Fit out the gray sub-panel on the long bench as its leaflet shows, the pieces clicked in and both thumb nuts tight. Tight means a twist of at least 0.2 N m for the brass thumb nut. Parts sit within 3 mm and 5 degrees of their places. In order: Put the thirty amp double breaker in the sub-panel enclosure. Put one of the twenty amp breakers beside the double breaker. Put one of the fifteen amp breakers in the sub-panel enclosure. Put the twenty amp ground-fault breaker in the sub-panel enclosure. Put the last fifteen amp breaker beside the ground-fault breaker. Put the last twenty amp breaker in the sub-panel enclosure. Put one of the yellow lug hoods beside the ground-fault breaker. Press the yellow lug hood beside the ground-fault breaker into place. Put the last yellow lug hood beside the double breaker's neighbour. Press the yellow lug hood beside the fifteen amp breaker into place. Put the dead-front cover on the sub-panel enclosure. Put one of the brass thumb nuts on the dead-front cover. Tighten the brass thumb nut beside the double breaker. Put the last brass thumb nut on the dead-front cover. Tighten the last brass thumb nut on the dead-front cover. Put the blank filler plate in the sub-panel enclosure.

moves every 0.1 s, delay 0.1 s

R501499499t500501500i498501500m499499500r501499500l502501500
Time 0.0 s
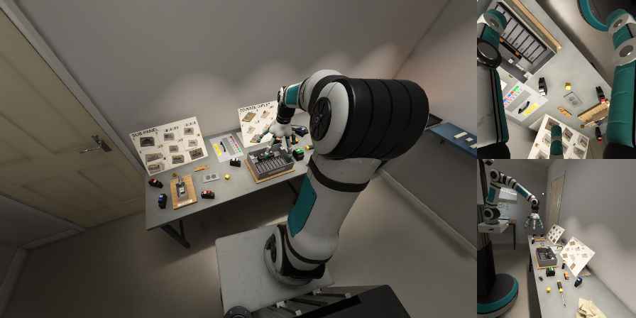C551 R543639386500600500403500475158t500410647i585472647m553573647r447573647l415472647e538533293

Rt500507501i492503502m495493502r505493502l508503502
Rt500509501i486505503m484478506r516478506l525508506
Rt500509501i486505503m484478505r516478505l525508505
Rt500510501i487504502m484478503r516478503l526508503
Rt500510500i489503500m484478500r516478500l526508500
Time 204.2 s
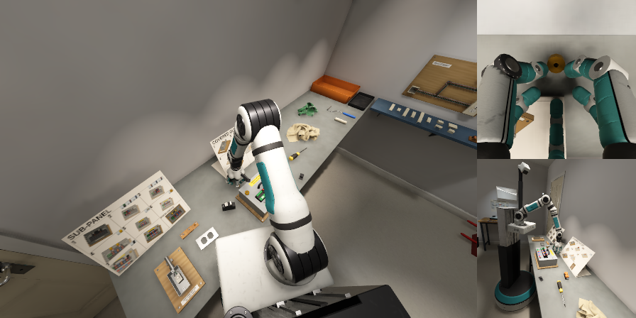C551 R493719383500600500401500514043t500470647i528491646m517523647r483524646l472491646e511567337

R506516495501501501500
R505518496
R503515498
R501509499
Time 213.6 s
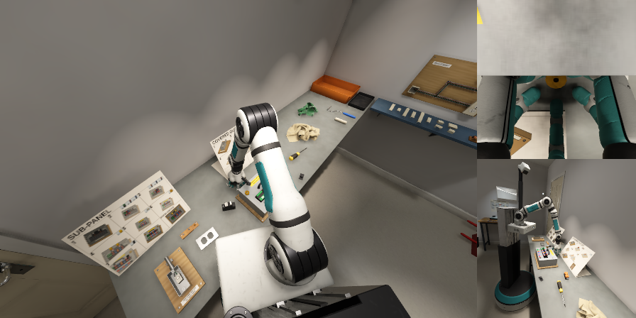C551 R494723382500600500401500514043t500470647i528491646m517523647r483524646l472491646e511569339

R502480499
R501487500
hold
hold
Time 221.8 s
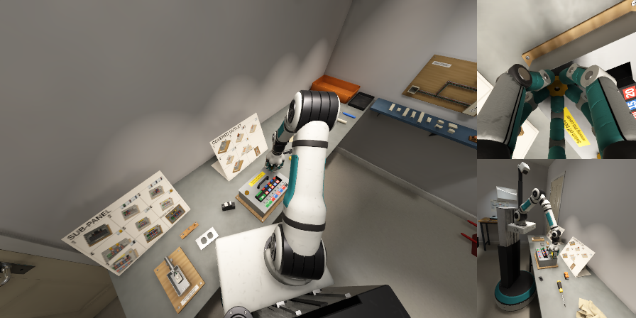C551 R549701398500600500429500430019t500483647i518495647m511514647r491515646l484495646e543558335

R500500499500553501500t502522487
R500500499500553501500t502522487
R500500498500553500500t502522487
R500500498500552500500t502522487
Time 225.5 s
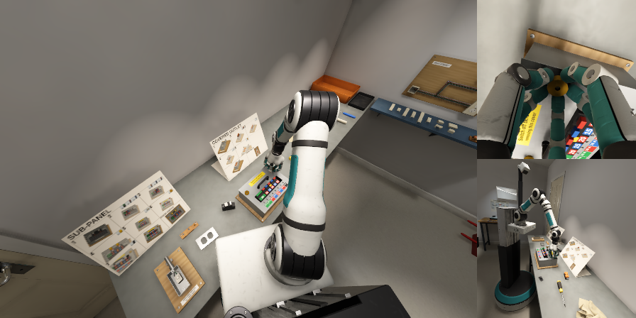C551 R549701398500600500517500401024t500480647i520494647m512517648r491517646l483494646e543558335

R501498499500474500500t500493500i505497499m504505499r495505500l492498500
R501498499500457500500t500490500i509496500m506508500r493507501l490497501
R501498499500449500500t500493500i507497500m504506500r494505501
R501499499501448500500i504499500l496499501
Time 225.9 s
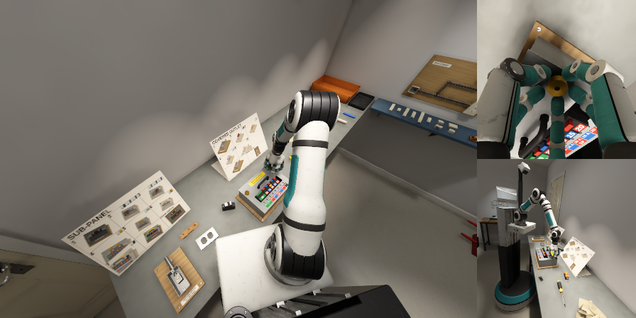C551 R549701397500600500558500419038t500472647i526492647m516522647r485522646l475492646e543558335

R500499500501448500500
R500499499500448500500
R500499499500448500500
R501499499500448500500
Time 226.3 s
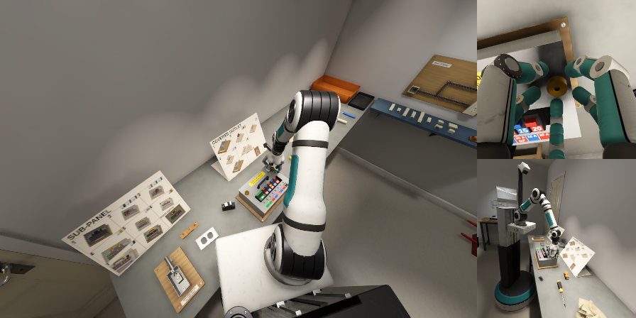C551 R549701397500600500598500482043t500470647i528491646m517524647r483524647l472491647e543558334

R501499499500448500500
R500499499500448500500i499500500
R500500499500448500500
R500500499500448500500
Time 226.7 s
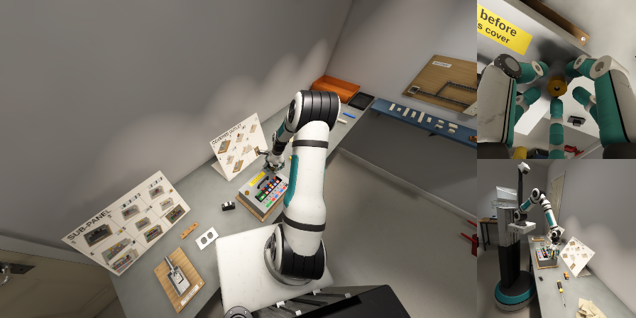C551 R549701397500600500583500556043t500470647i528491646m517524647r483524647l472491647e543558334

R501499499501448500500
R501499499501448500500
R500499499500448500500
R500499500500448500500
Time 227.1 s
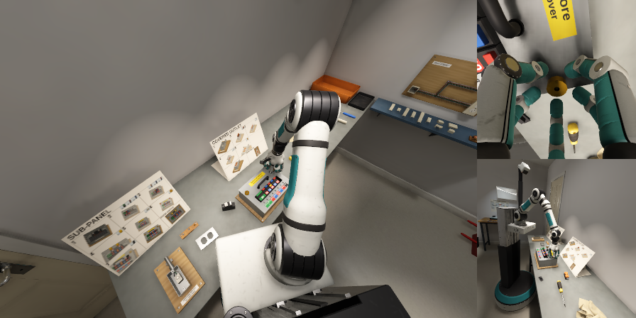C551 R549701397500600501520499598043t500470647i528491646m517524647r483524647l472491647e543558334

R500499500500448500500
R501499499500447500500
R500499499500447500500
R500499499500448500500
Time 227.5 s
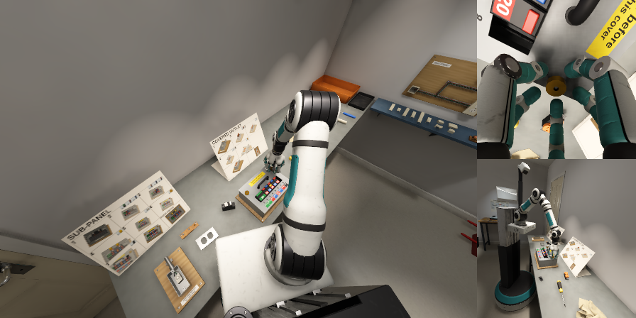C551 R549701398499600500446500584043t500470647i528491646m517524647r483524647l472491647e543558334

R500500499501448500500
R501500499501448500500
R501499499500448499500
R500499499500448499500
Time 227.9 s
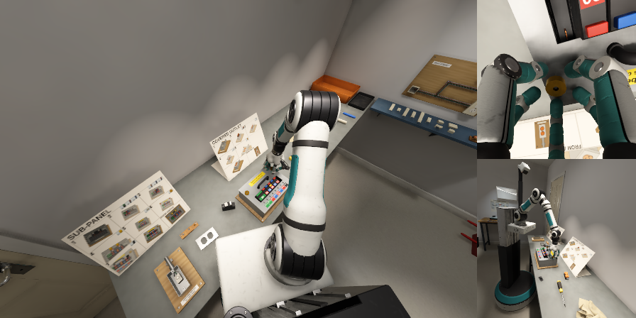C551 R549701398499600500403499523043t500470647i528491646m517524647r483524647l472491647e543558335

R500499499500448500500
R500499499500448500500
R501499499501448500500
R500499499501448500500
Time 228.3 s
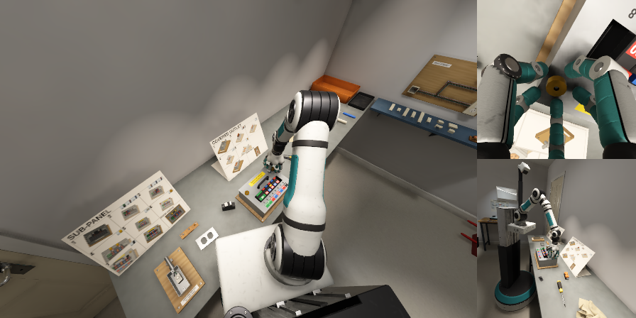C551 R549701398500600500414500448043t500470647i528491646m517524647r483524647l472491647e543558334

R500499499500448500500
R500499499500454500500
R501499499500474500500
R501499499500492500500
